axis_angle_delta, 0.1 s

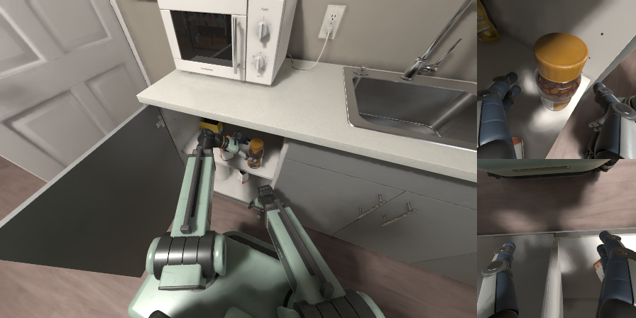R 403 35 370, 11 -4 -99, 0 100 -4, 126, tips 0 -75 146, 12 74 147, -12 74 147. L 564 179 639, 49 -68 -55, -81 -59 1, 117, tips 0 68 146, 12 -67 147, -12 -66 147. Camera 31 29 1238, 59 24 -77, 38 -93 0

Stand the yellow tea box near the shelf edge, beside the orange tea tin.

right position: 0.0 0.0 0.0
left position: -1.2 4.4 3.3; rotation: -0.24 0.10 0.96 5.3; gripper: 12.3; thumb: 0.0 0.4 0.0; index: 0.0 -0.1 0.0; middle: 0.0 -0.3 -0.1
